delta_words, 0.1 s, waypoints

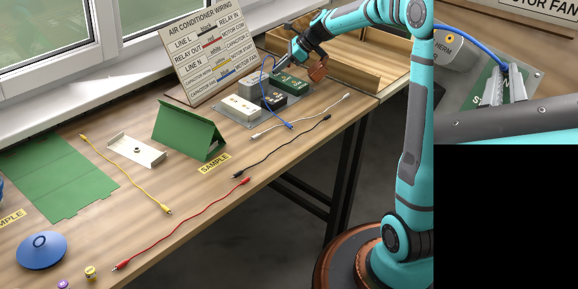R 212 836 1556, -65 75 6, 10 0 100, 11. Base. Camera 885, 0 60 80, 100 0 0

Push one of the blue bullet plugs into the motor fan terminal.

R up 2 tipaway 0 open 7 B499500500
